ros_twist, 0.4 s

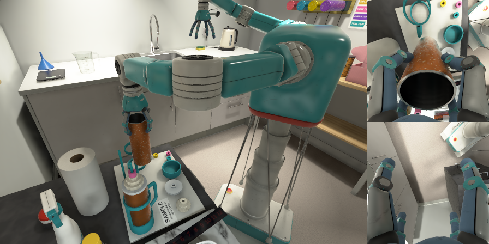R 511 -198 502, 0 0 -100, 0 100 0, 126, tips 0 -73 123, 72 0 123, 0 72 123, -72 0 123. L 428 473 289, 0 0 -100, 0 -100 0, 66, tips 0 37 122, 39 0 123, 0 -42 123, -40 0 123. Base. Camera 3 889 662, 43 -74 -53, -87 -50 0

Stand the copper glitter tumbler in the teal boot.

right_twist: {linear: {x: 0.000, y: 0.000, z: 0.000}, angular: {x: 0.00, y: 0.00, z: 0.00}}
right_gripper: {position: 0.126}
right_thumb: {thumb_x: 0.000, thumb_y: 0.000, thumb_z: 0.000}
right_index: {index_x: 0.000, index_y: 0.000, index_z: 0.000}
right_middle: {middle_x: 0.000, middle_y: 0.000, middle_z: 0.000}
right_ring: {ring_x: 0.000, ring_y: 0.000, ring_z: 0.000}
left_twist: {linear: {x: -0.113, y: -0.180, z: -0.062}, angular: {x: 0.00, y: 0.00, z: 0.00}}
left_gripper: {position: 0.051}
left_thumb: {thumb_x: 0.000, thumb_y: 0.000, thumb_z: 0.000}
left_index: {index_x: 0.000, index_y: 0.000, index_z: 0.000}
left_middle: {middle_x: 0.000, middle_y: 0.000, middle_z: 0.000}
left_ring: {ring_x: 0.000, ring_y: 0.000, ring_z: 0.000}
cmd_vel: {linear: {x: 0.000, y: 0.000}, angular: {z: 0.000}}
